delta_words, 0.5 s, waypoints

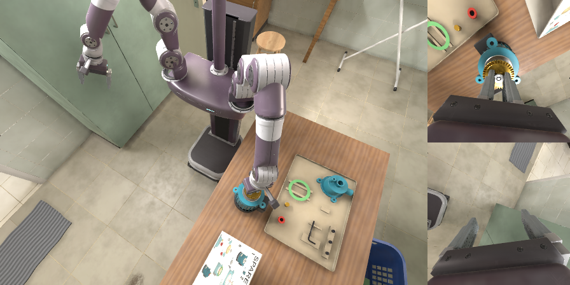R -558 650 639, -41 90 -13, -90 -42 -11, 94. L 136 780 176, 0 100 -2, -96 -1 -27, 21. Base. Camera 1004, -3 89 45, 100 3 0

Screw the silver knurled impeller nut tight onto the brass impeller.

R right 0 L right 0 tipaway 0 open 15 B500500500
